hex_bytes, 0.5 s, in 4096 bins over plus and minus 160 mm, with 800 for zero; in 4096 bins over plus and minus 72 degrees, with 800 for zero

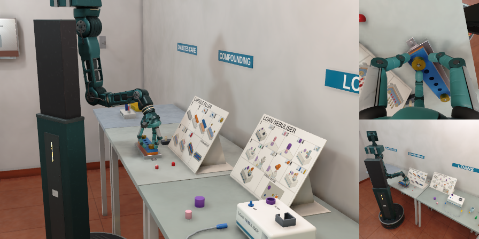R -135 591 1938, 0 100 0, -72 0 69, 45, tips 0 -31 152, 27 15 152, -27 15 153. Base. Camera 655, 0 23 97, 100 0 0

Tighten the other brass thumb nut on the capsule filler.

7F7801803800800871DA680089D80977C7AC80A8907B280A800800800
